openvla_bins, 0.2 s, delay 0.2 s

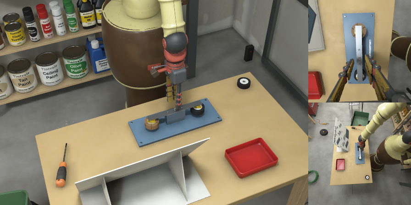R 83 -8 1497, 4 72 69, -38 -63 68, 37. Base. Camera 1166, -4 -71 -70

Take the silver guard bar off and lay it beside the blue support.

128 135 135 128 129 128 61 128 128 128
